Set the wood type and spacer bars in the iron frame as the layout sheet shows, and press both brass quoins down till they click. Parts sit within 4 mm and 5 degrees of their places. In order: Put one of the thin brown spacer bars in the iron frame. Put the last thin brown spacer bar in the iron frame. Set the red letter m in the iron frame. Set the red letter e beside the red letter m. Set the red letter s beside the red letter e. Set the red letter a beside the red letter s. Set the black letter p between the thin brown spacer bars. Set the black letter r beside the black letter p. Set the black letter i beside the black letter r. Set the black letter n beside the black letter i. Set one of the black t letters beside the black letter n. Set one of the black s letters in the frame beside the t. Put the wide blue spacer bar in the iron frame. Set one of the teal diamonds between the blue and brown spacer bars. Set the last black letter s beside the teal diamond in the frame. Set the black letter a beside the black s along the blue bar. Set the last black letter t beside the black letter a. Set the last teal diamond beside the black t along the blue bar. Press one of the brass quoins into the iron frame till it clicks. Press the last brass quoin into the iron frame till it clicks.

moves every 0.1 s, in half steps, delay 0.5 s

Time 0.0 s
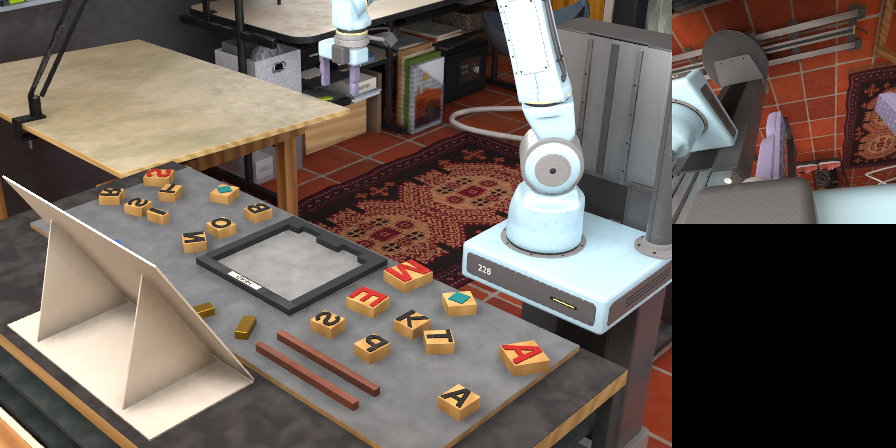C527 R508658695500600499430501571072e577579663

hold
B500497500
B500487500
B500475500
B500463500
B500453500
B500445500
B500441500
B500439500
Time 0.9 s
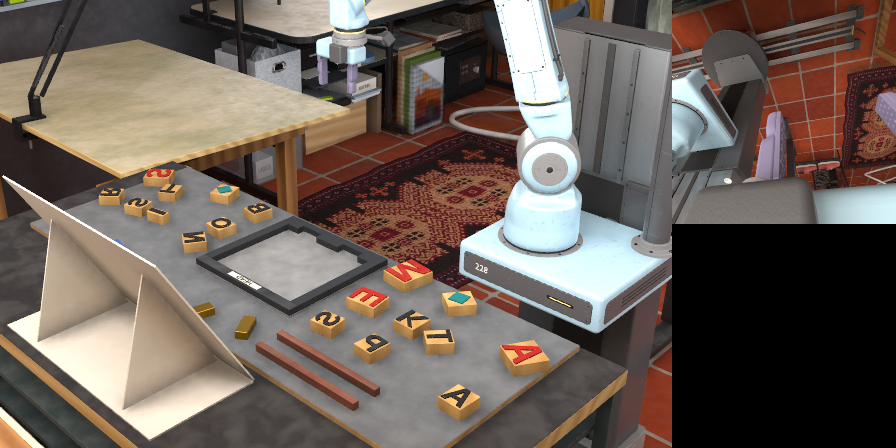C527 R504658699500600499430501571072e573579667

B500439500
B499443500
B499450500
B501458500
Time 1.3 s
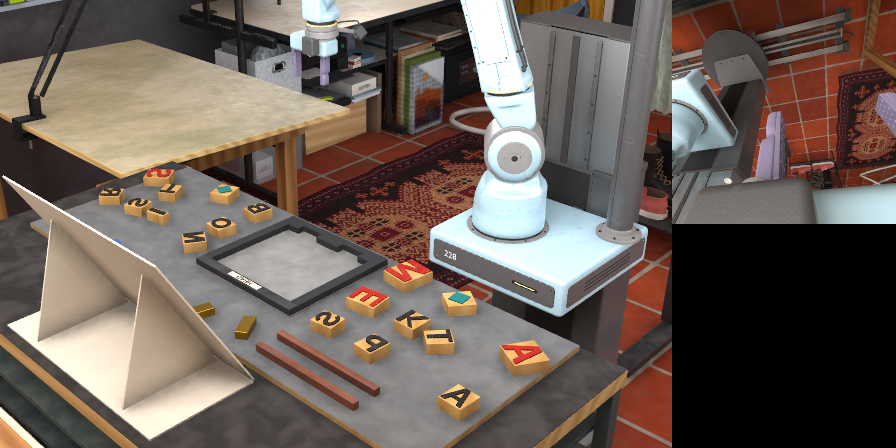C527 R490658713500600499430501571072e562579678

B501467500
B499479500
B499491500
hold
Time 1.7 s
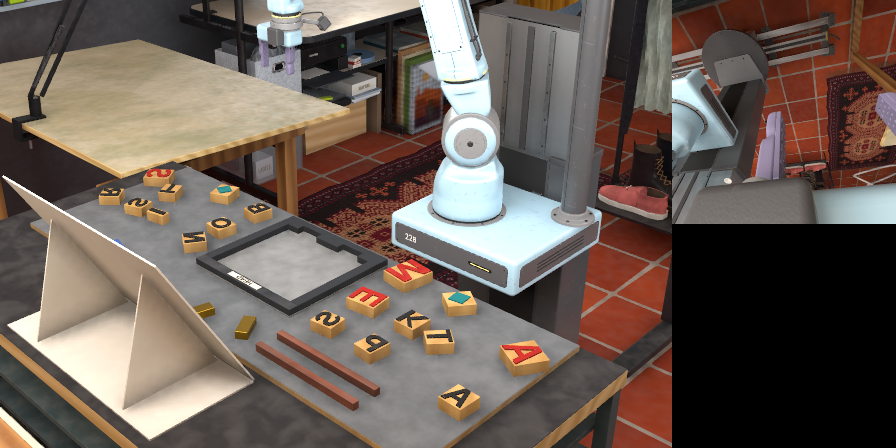C527 R470658734500600499430501571072e540579701

hold
hold
hold
hold
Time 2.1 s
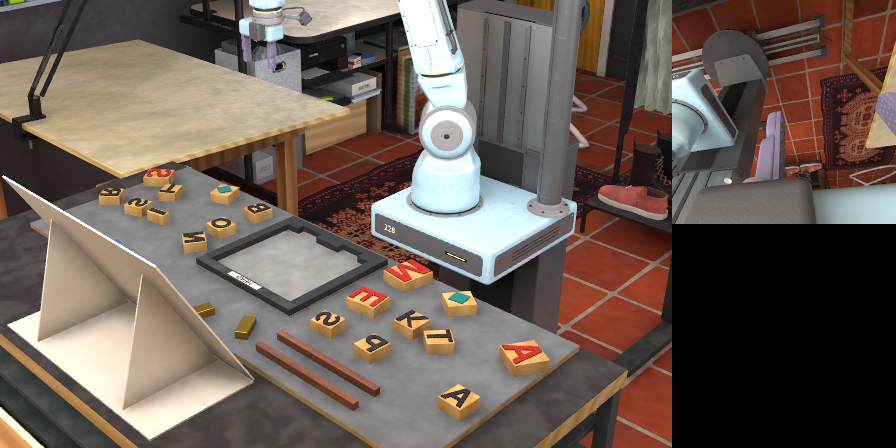C527 R463658741500600499430501571072e532579708

R504504482500496500460
R508508459500490500460
R514514423500482500460
R518520397500476500461
R521524384500474500500
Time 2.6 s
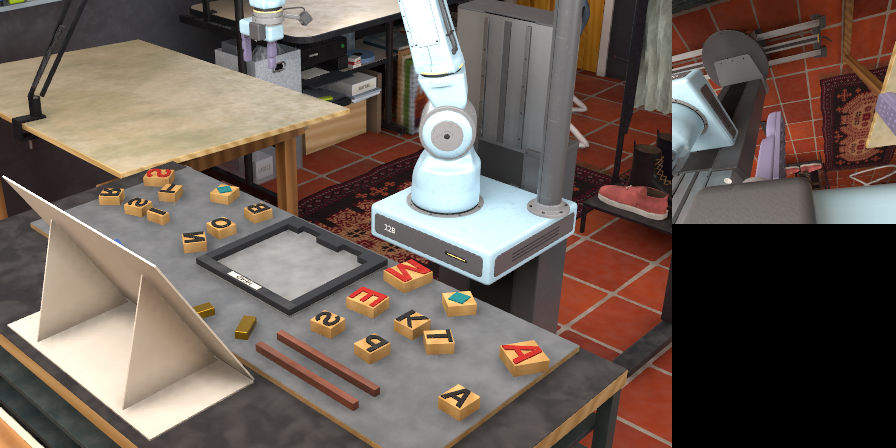C527 R463658740500600499430501571072e533579708

R522526380500472500500
R522526378500472500500
R523524376500472500500
R522524378500472500500
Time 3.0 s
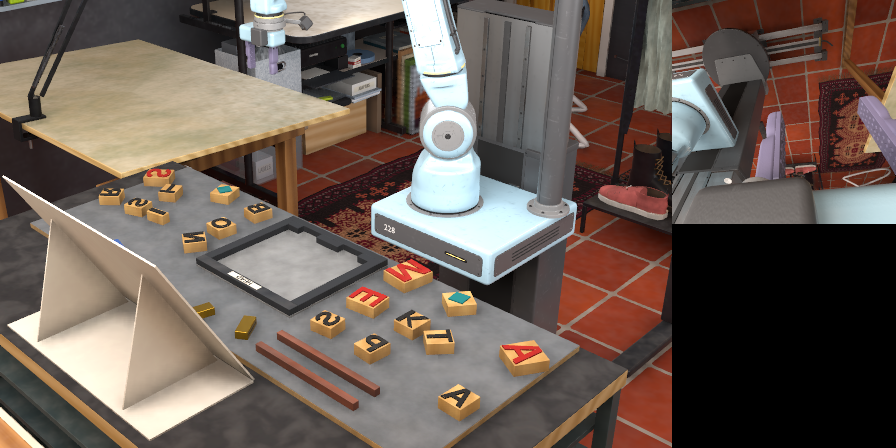C527 R465660728500600499423501564045e538578705

R522524380498472500500
R522526378498472500500
R522526380500472500500
R522524378500472500500
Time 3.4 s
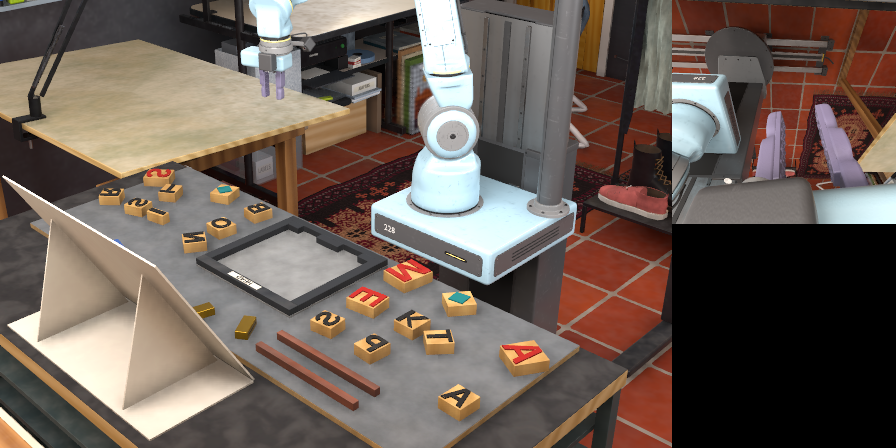C527 R470666702500600500411501546025e543577701

R520524377498472501500
R520524377498472501500
R522526378500472500500
R522526380500472500500
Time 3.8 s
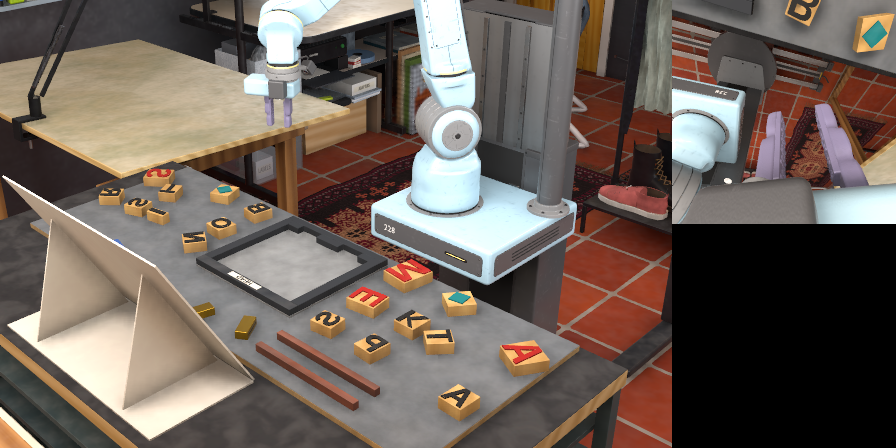C527 R476672675501600500403501526025e541578696

R523526376498472500500
R522526378498472500500
R522524380500472500500
R522524378500472500500
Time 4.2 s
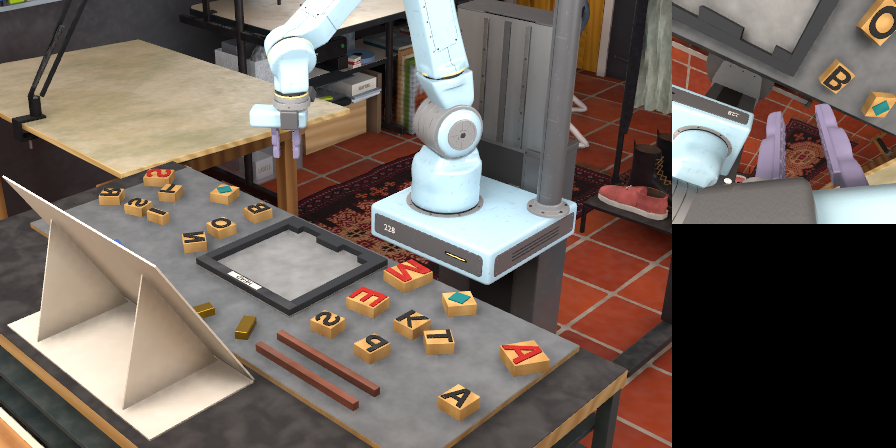C527 R481677649500600500400500505025e533580687

R522526378500472500500
R522526378498472501500
R522526378498472501500
R522524380500472500500
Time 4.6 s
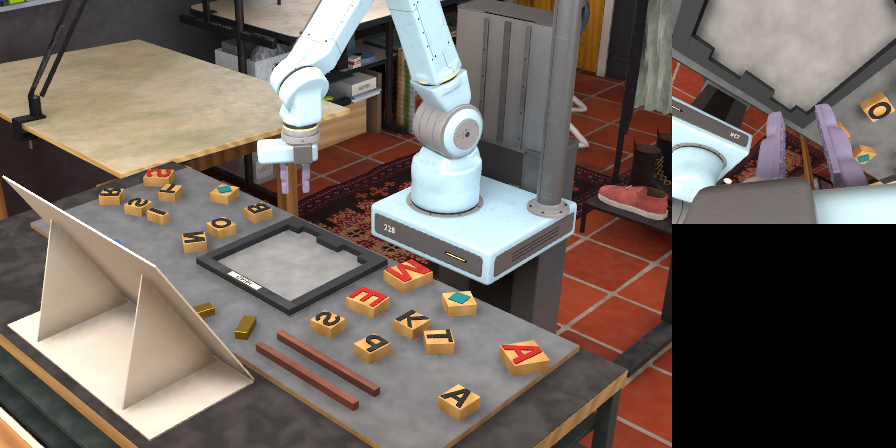C527 R486683622501600500402501483025e524586673

R520526379500474500500
R520526377500472502500
R522526378500472502500
R521526382498474500500
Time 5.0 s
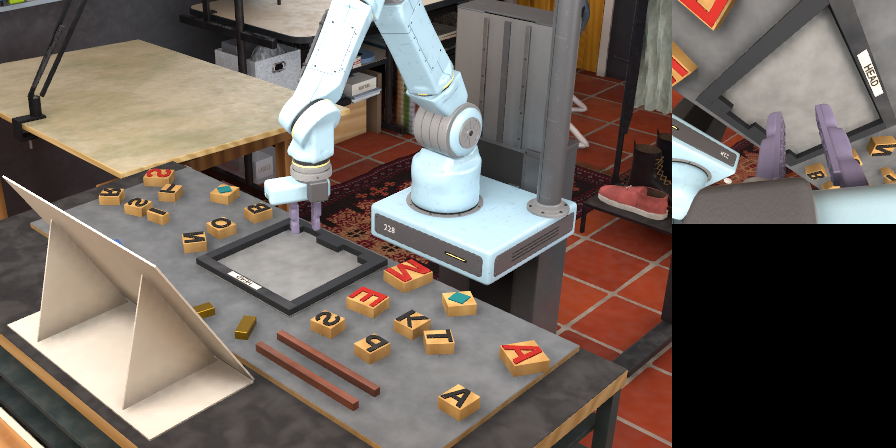C527 R491688595500600500408500462025e518596656

R519524392498474500500
R513518417500480500500
R508510448500488502500
R502504476
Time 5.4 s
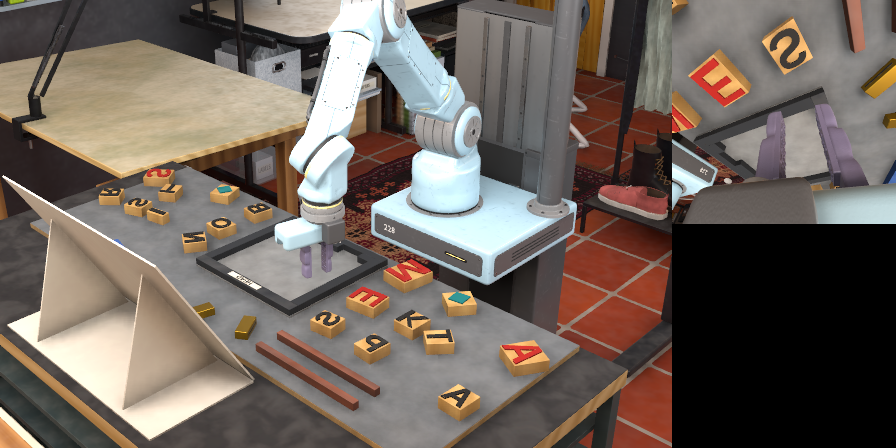C527 R496694568500600501418500443025e516611637

hold
hold
hold
R497512497
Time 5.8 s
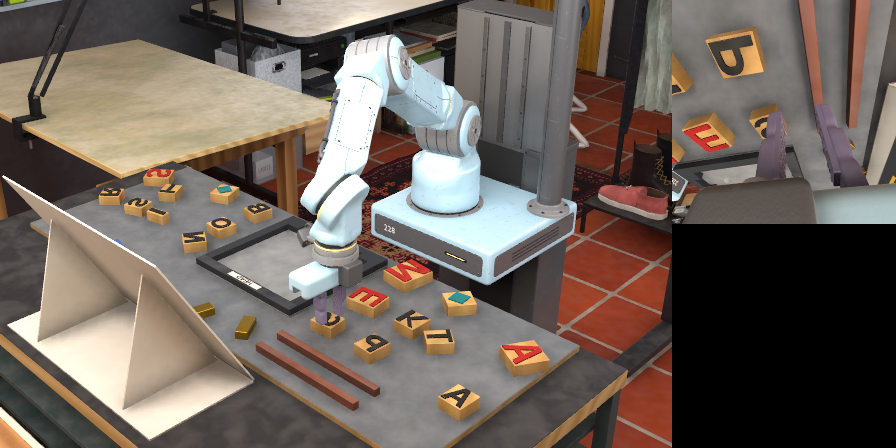C527 R500698547500600501428501430025e518626623

R493526494500500498500
R487542493
R486550491499502498500
R488550491
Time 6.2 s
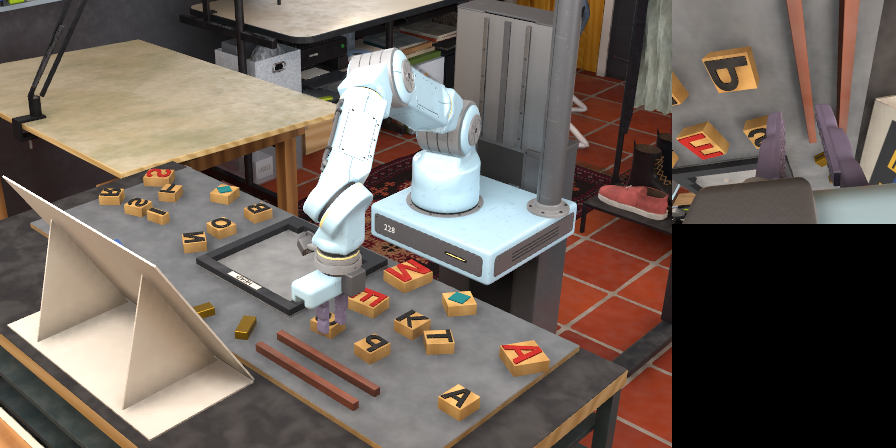C527 R501698545500600500429500429025e518627622

R491540494
R495530497
R499522498500500500475
R500512498
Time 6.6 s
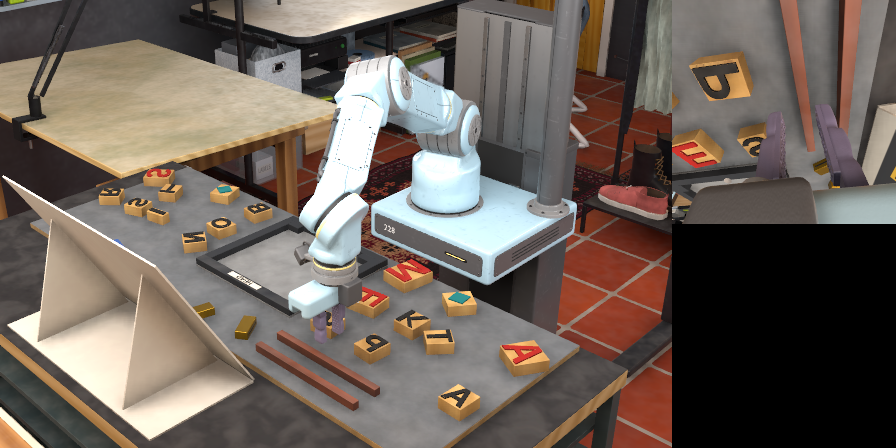C527 R499704544501600500429501429025e517631621

hold
R500500500
hold
hold
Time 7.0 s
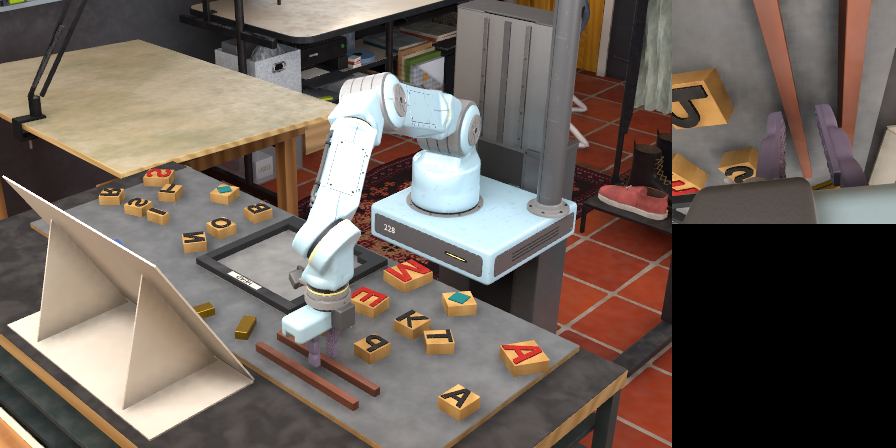C527 R497713543501600500429501430025e515637618

R500498500
R500482500
R499464504
R494454517
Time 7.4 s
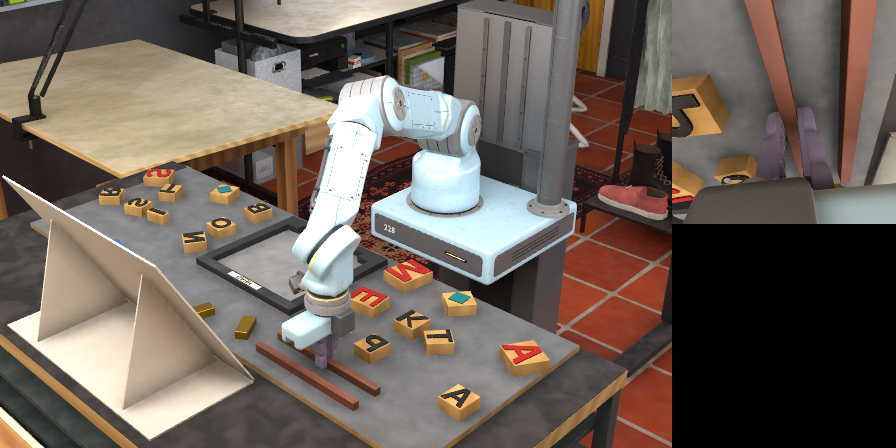C527 R497714543501600500429501430010e515638618

R487454536
R479466565
R470484592
R464494611
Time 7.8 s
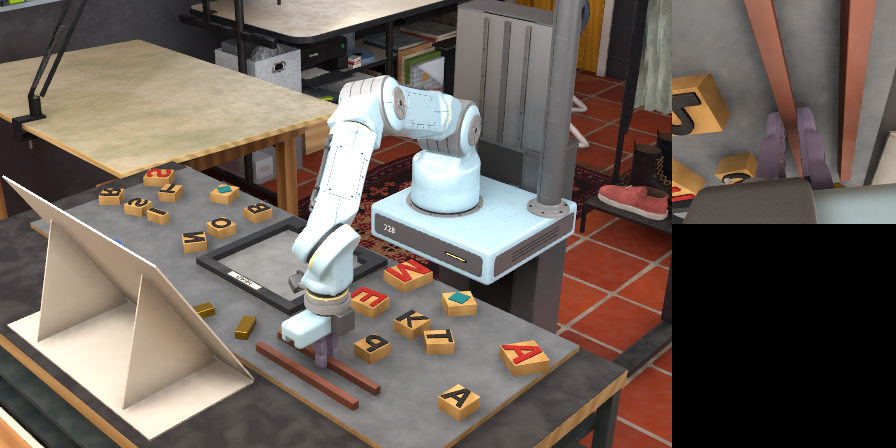C527 R497713543502600500429501430010e515637618

R464498619e468432585
R463498623
R461500624
R461500624
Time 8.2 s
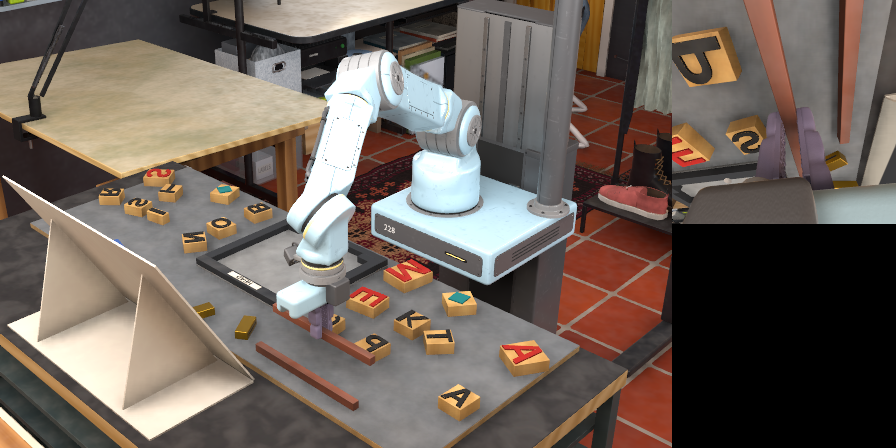C527 R494704553501600500429501430010e512622630

R461500624
R462502618
R466506611
R475516580
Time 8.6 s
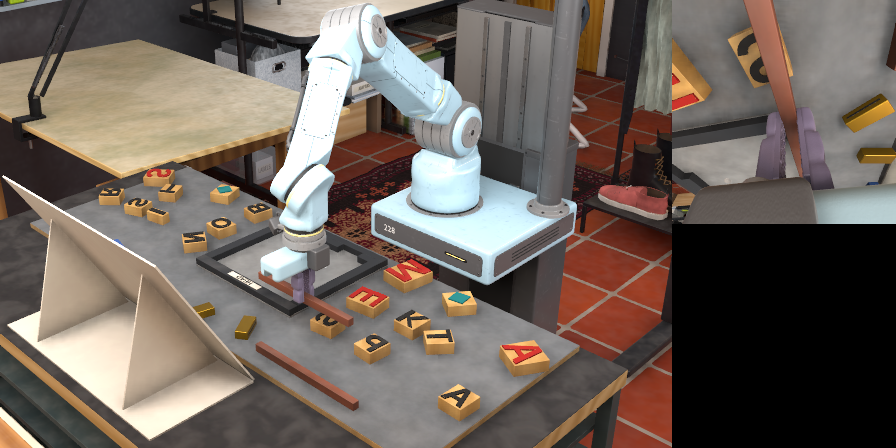C527 R485703579501600499429500430010e506608648

R486526544
R494522517
hold
hold
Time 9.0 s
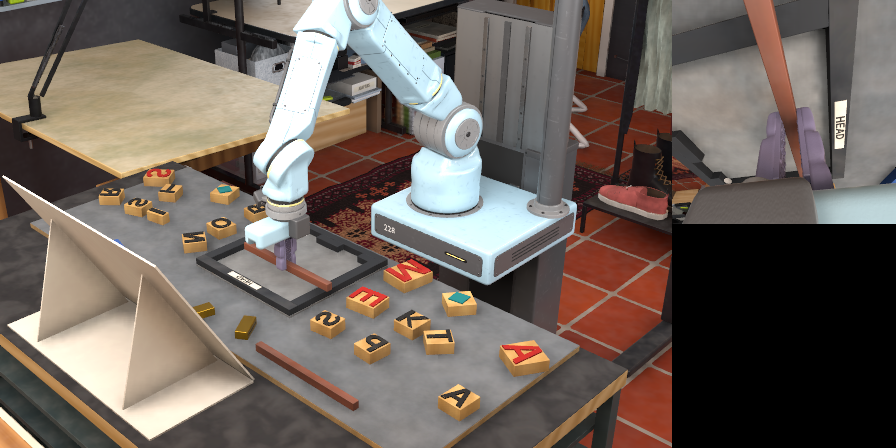C527 R477704606501600499429500430010e504600665

hold
hold
hold
hold
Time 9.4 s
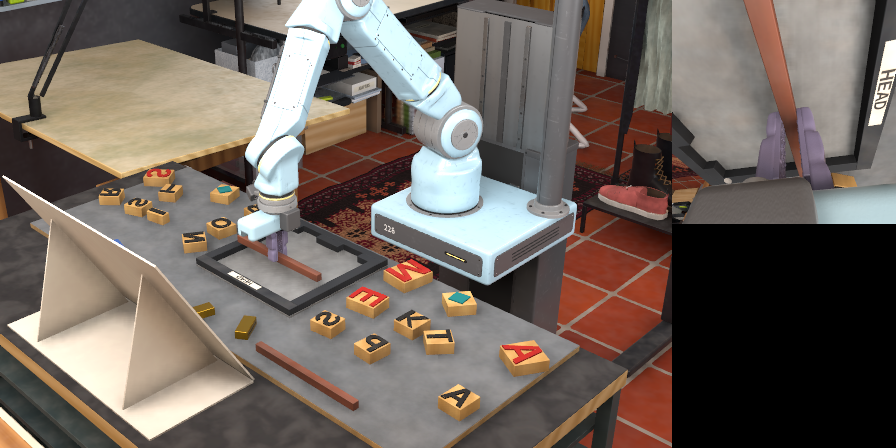C527 R474708615501600500429501430010e502600667

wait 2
R498502500503500503500
R496506501505500505500
R498512500505500505500
R500514500
R502510499
R503504497
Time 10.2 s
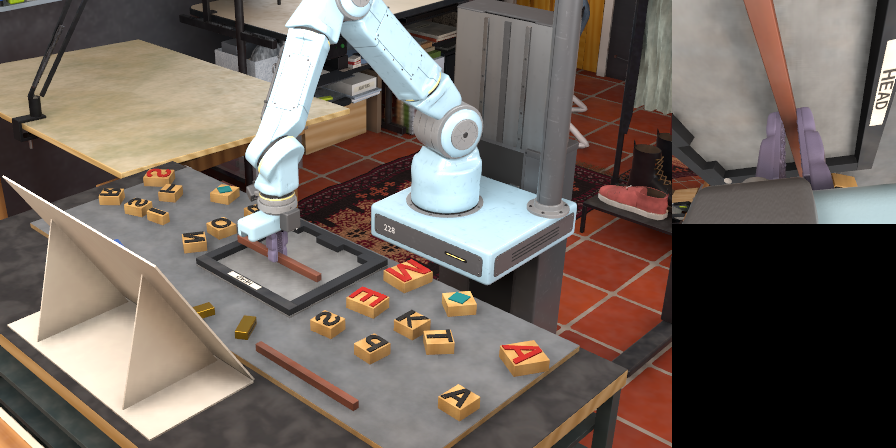C527 R474708615501600500428501430010e502600667

R503506497499500498500
R500510498497500497500
R500514500495500497500
R501512502497500495500
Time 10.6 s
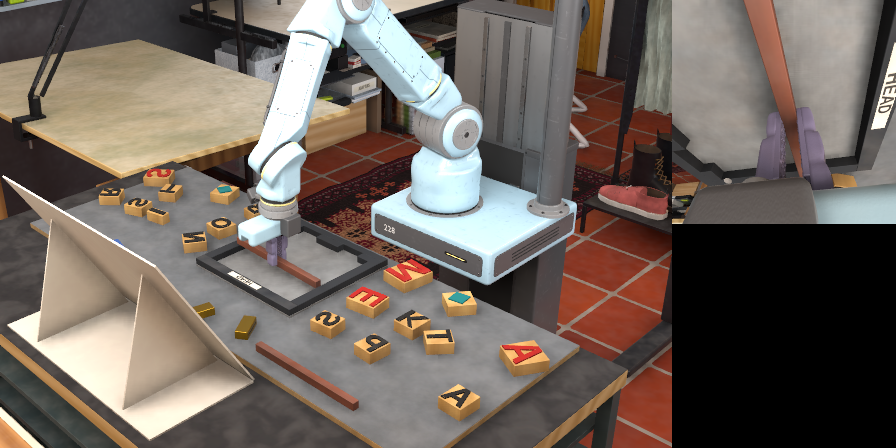C527 R474710615498600503428501430010e502601664

R500508500
R500502500498500500500
hold
hold
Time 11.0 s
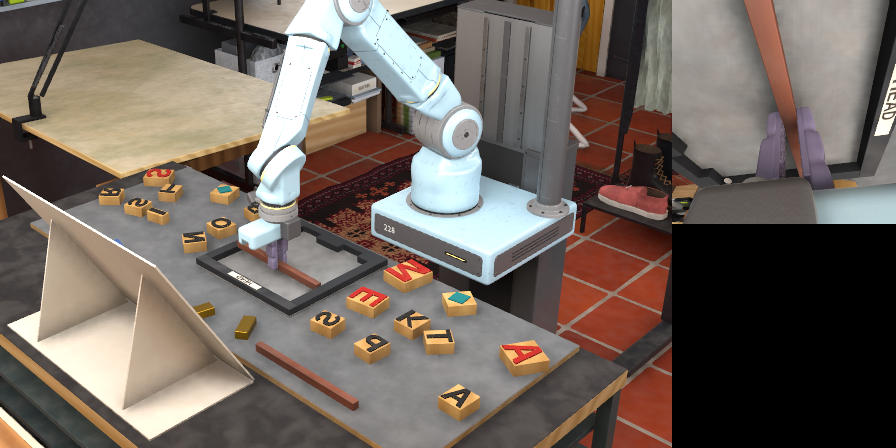C527 R474712615500600501428500430010e501602664

R500500500500500500510
R500500500500500500505
hold
hold
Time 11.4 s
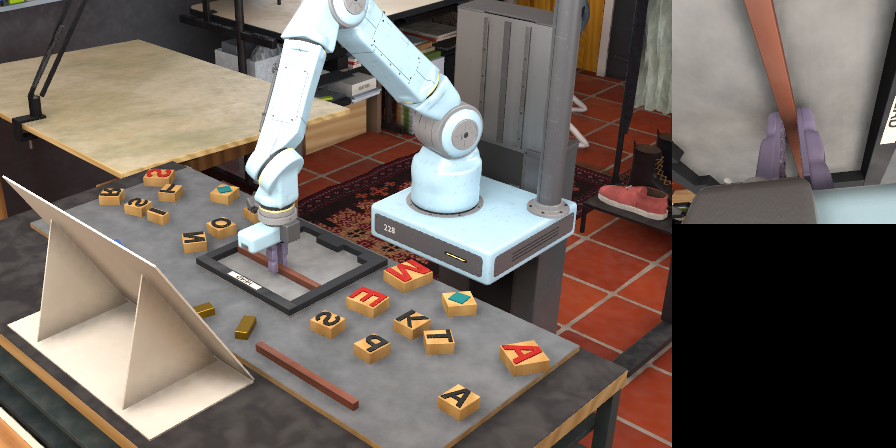C527 R474713615501600500428500430010e500603665

R500498500
R500484500
R500468498
R502458490
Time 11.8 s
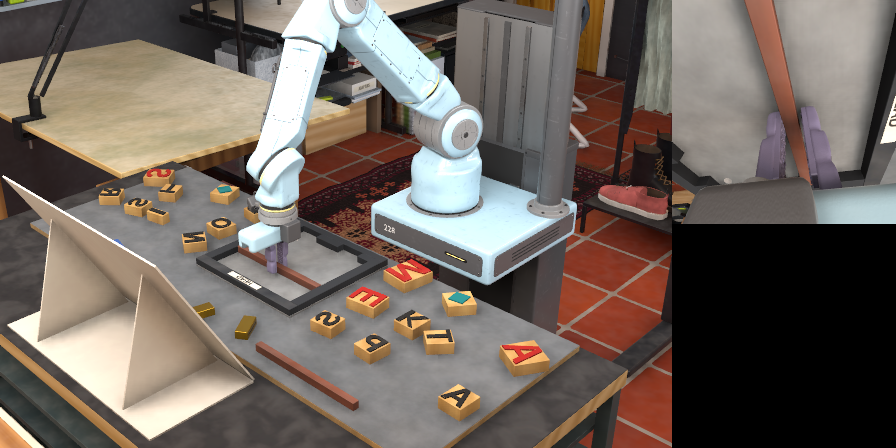C527 R474713615501600500428500430016e500603664

R504456474500500498509
R511470437
R517486401500500500500
R522496380
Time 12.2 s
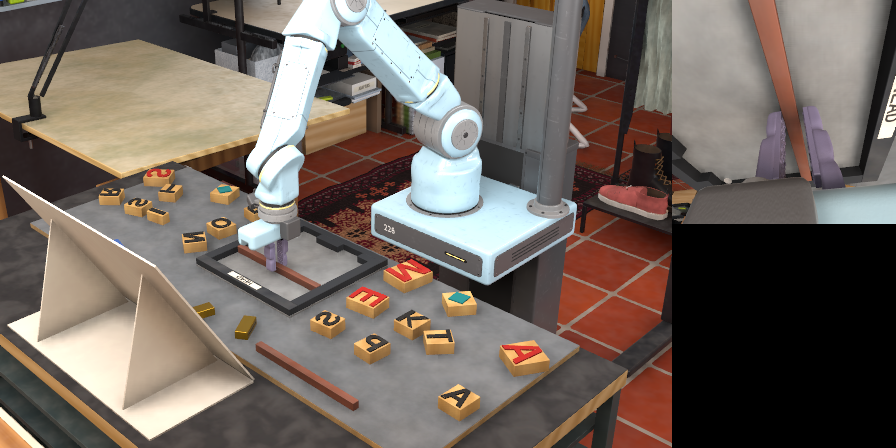C527 R474710615501600499429500430016e501601666

R521498375
R521502374
R521502374
R521500375
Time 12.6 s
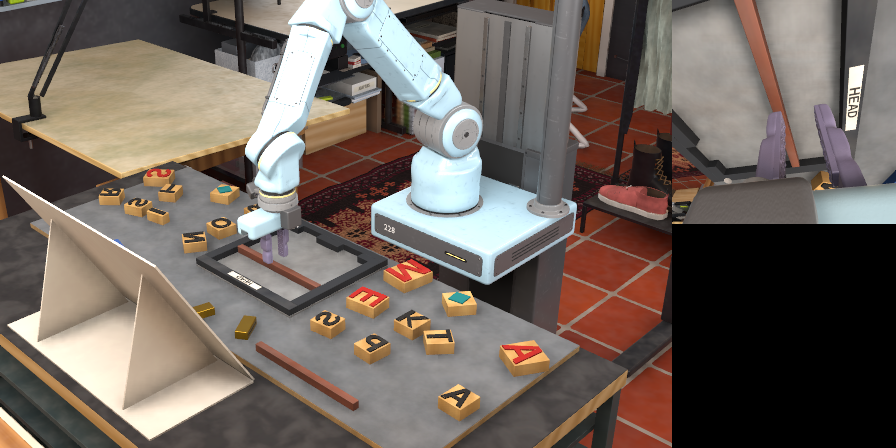C527 R476703602502600500429501430025e503602660

R520500377
R519502393
R514502413
R512500423
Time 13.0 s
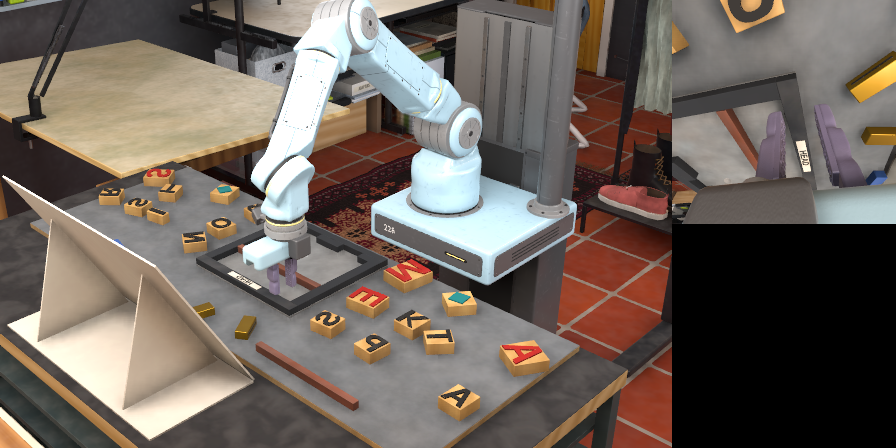C527 R481703574502600500429501430025e505614642

R509500434500500502500
R507500450
R504500472
hold
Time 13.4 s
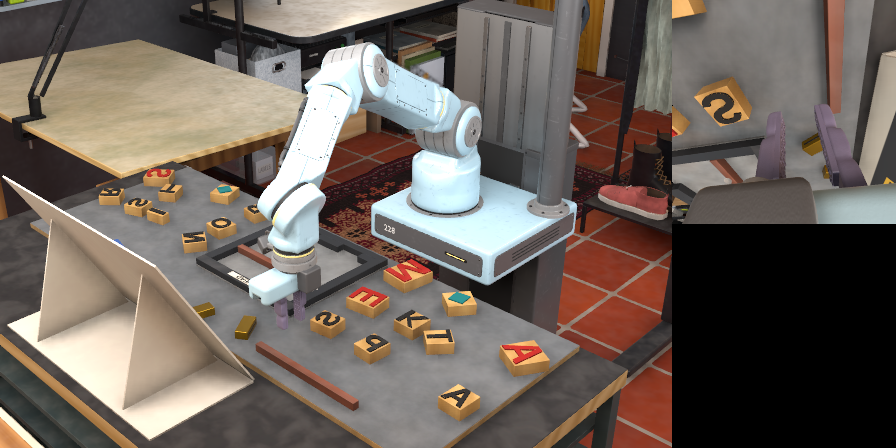C527 R485703551502600500429501430025e509631626

R500498498500500500500
hold
R500502500
hold
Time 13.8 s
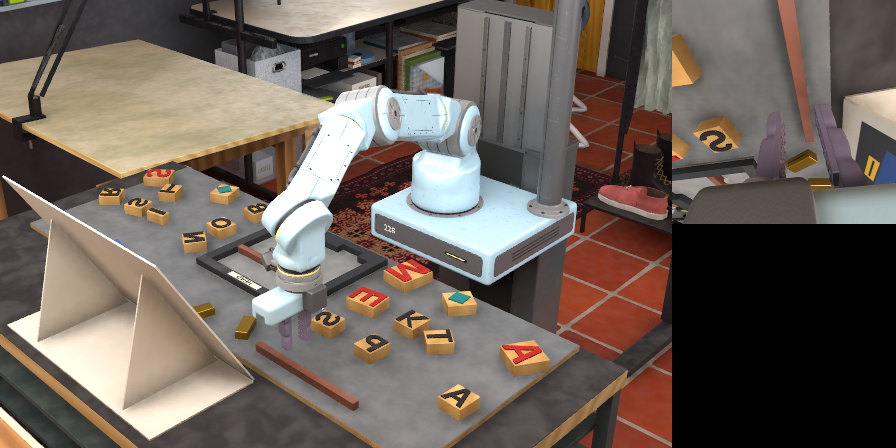C527 R487703540501600500429501430025e513642617

R496514499
R495528495
R495542495
R495544495
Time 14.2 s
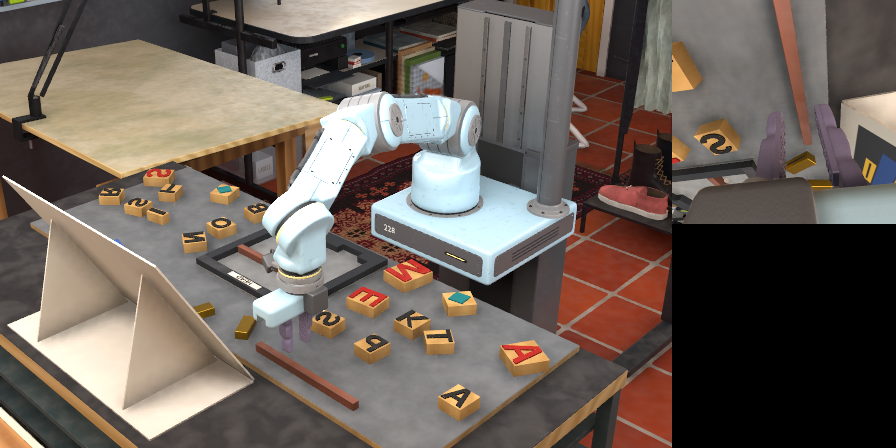C527 R487703540501600500429501430025e514644616

R495538497
R497526497500500500475
R499514498
hold
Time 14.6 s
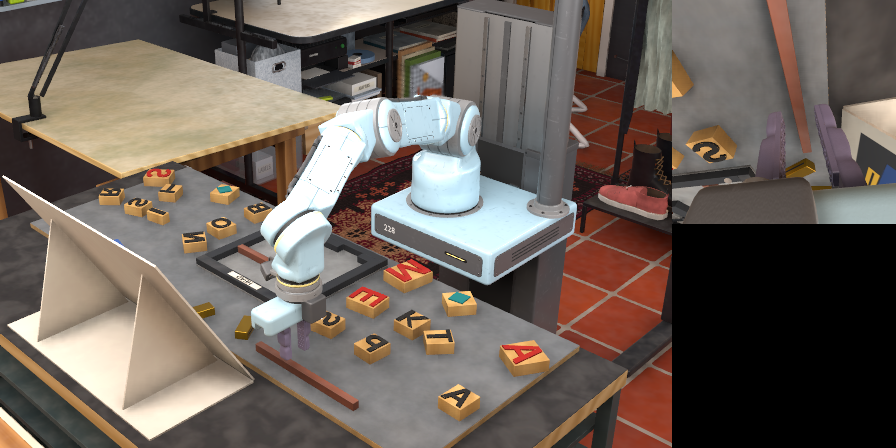C527 R486709539501600500429501430025e513648615

hold
hold
hold
R500498500
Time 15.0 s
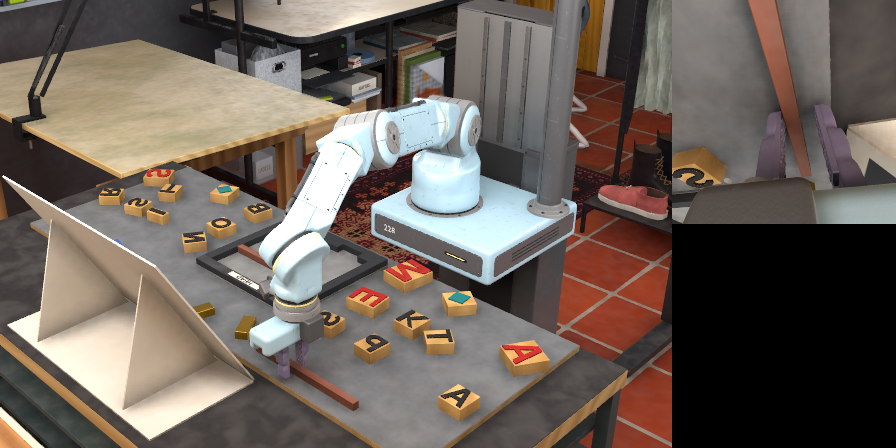C527 R485715538501600500429501430018e512652614

R500486500
R500470502
R500458508
R500454518
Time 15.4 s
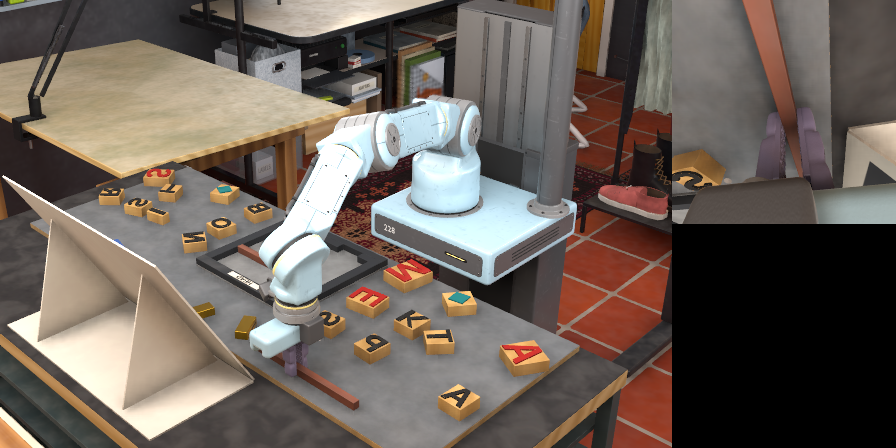C527 R485715538501600500429501430010e512652614

R498464536
R497480555
R495490565
R497494575
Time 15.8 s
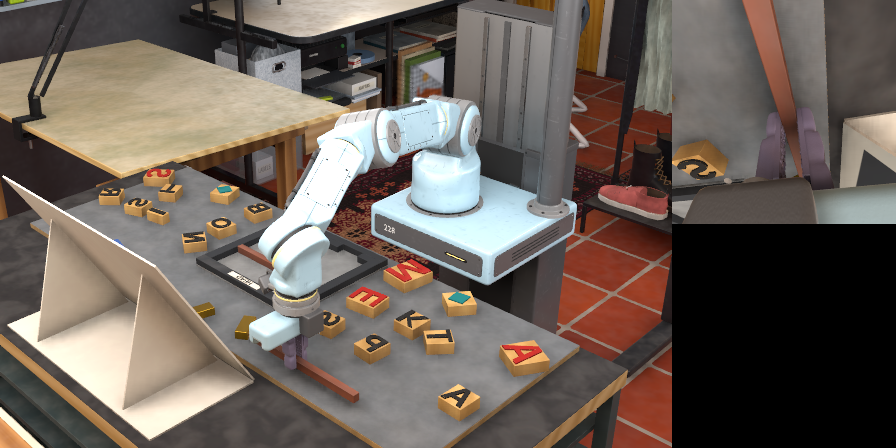C527 R486709539501600500429501430010e513649615

R496498587
R496498598
R496500606
R496500612
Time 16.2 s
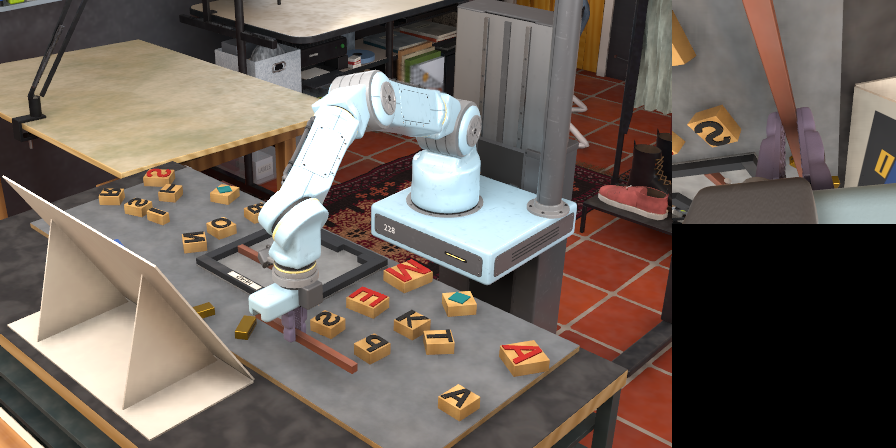C527 R485704549501600500429501430010e510632624

R494500616
R493498618
R495498618e496450579
R496500616
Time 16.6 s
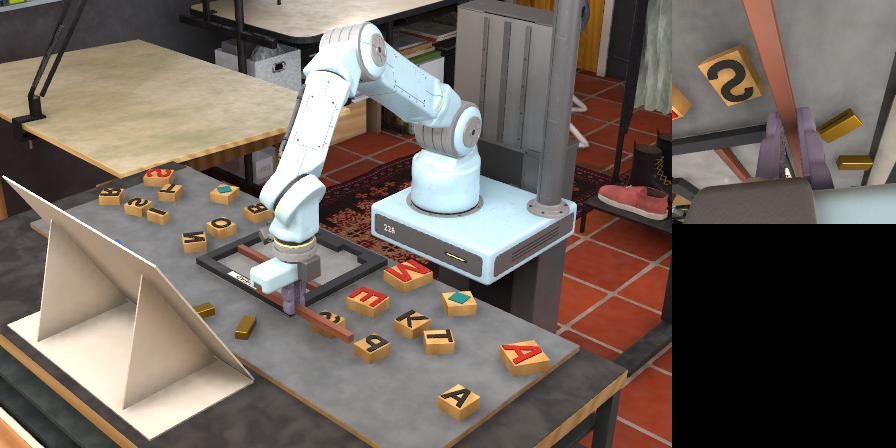C527 R484704570501600500429501430010e507615639

R493500618
R496500614
R495504608
R496512587
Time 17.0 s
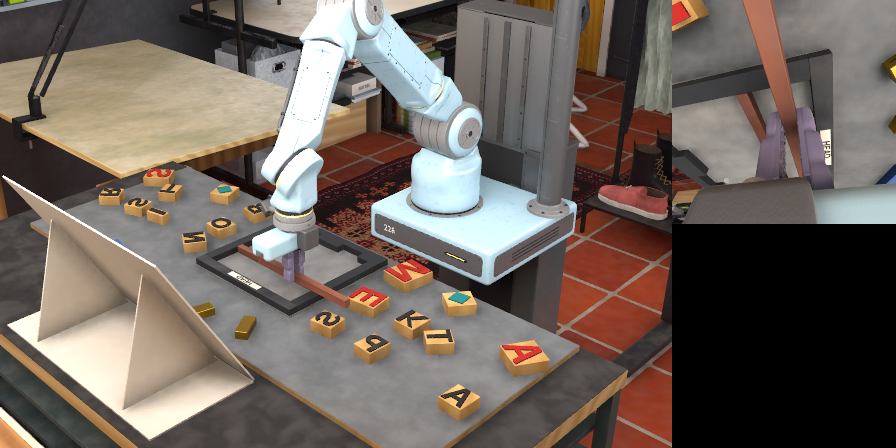C527 R483703596501600500428500430010e506603656

R497520557
R498520526
R498512508
hold
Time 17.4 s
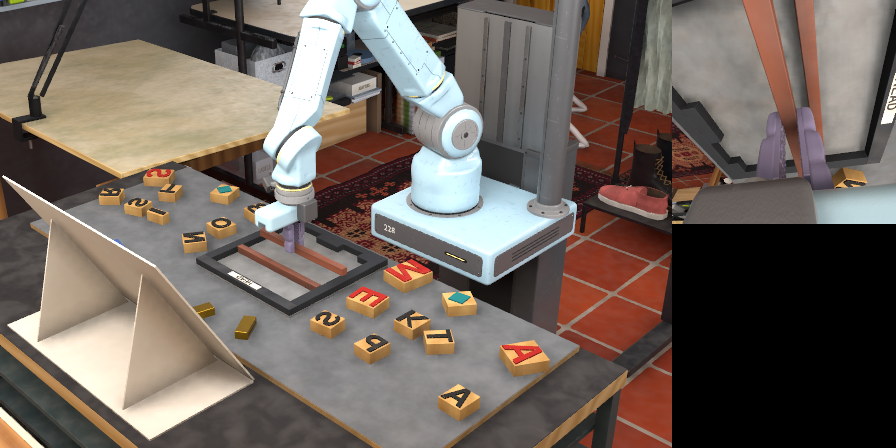C527 R481704621501600500428500430010e508595671

hold
R500506500501500502500
R500510502505500505500
R500514500505500505500
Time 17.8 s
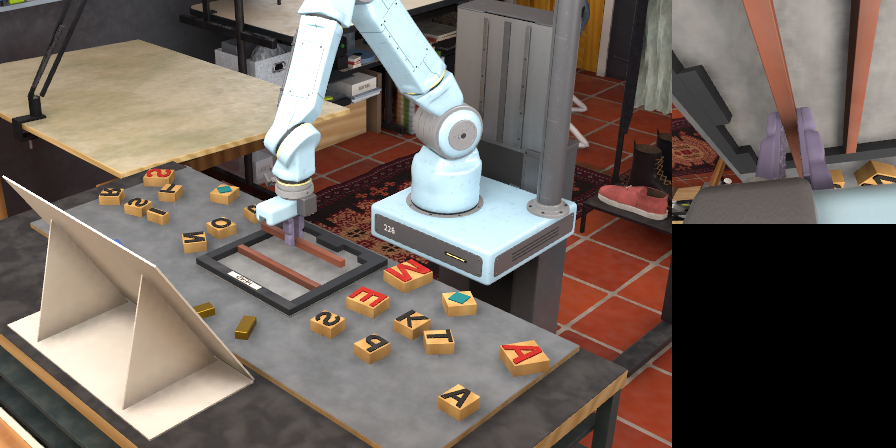C527 R481708629501600500428501430010e507594674

R500514500503500503500
R500510498
R503504497
R503506497498500500500
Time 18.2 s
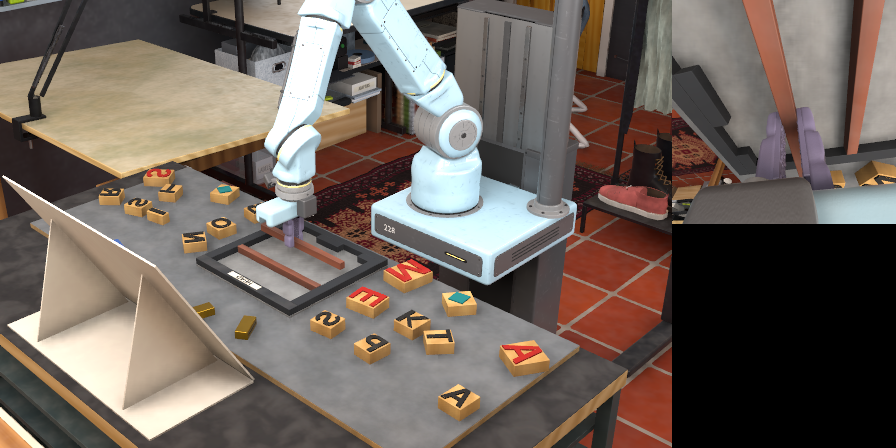C527 R481709629499600502428501430010e507594673

R502512500497500497500
R500514500495500495500
R500514500
R500508500499500498500
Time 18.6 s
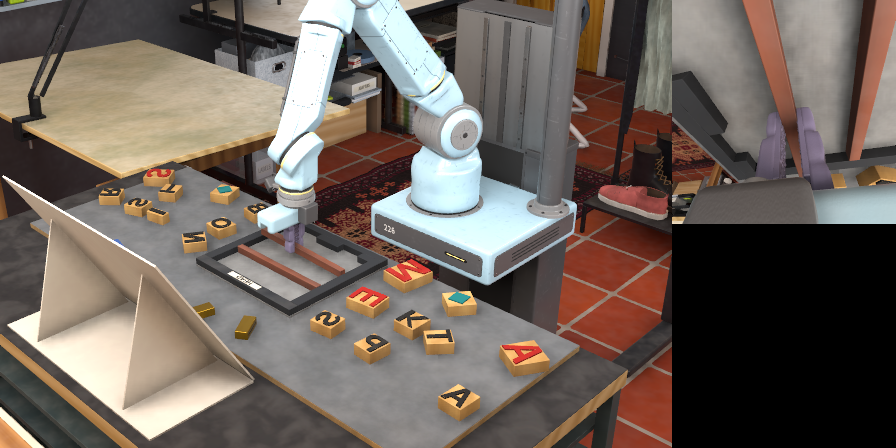C527 R481711629498600503428501430010e507595670

R500502500
hold
hold
R500500500498500500510
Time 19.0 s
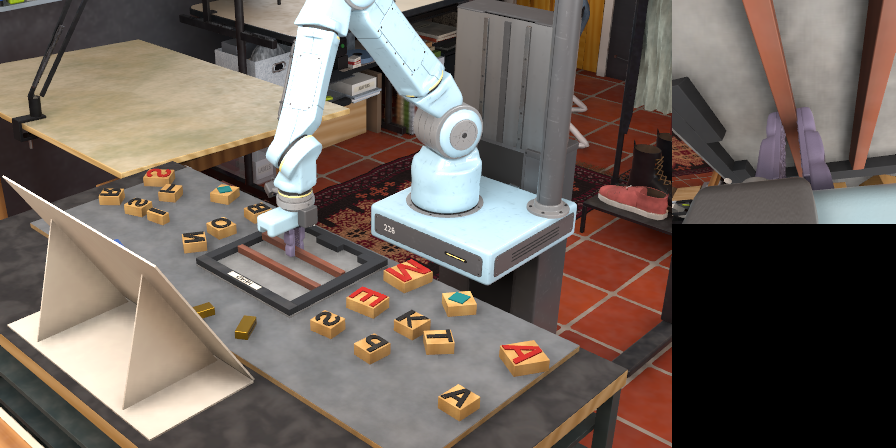C527 R481713629500600501428501430010e505596671

R500500500498500500505
hold
hold
R500490500
R501474502
